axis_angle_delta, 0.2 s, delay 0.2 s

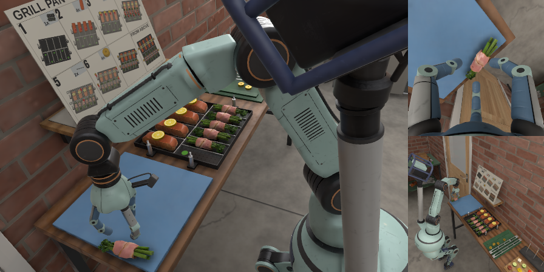R 412 238 101, -1 6 -100, -12 99 7, 58, tips 0 -37 147, 32 18 147, -31 19 147. Base. Camera 24 550 692, 34 -71 -62, -93 -36 -10

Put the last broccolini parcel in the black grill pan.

position: 0.2 2.8 -0.7; rotation: 0.82 -0.23 0.53 1.4; gripper: 5.8; thumb: 0.0 0.0 0.0; index: 0.0 -0.1 0.0; middle: 0.0 -0.1 0.0
